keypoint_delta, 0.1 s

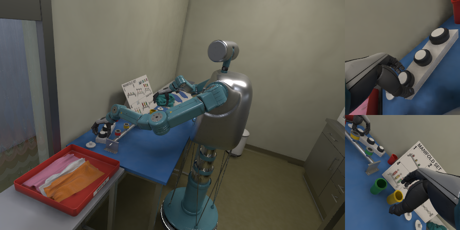R 9 556 1396, -5 100 1, -99 -5 15, 75, tips 15 2 124, 21 92 125, 4 92 125. L -313 681 1055, -2 100 1, 97 2 -25, 59, tips 15 -10 125, 21 -86 126, 4 -82 125. Base. Camera 724, 7 41 91, 98 -17 0

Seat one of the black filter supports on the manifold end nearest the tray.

Rt500500500i500500500m500500500 L500500500493499501506500498t500496500i500504500m500505500
